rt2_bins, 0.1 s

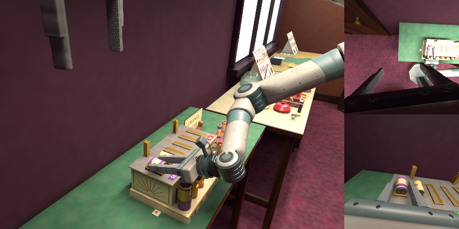R 695 66 155, 92 -19 -34, -20 -98 0, 47. L 686 376 585, 0 0 -100, 0 -100 0, 128. Base. Camera 431 725 673, 29 -86 -43, -94 -33 4

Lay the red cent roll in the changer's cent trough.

0 126 126 140 129 136 128 161 128 128 128 128 128 128 0 128 128 128
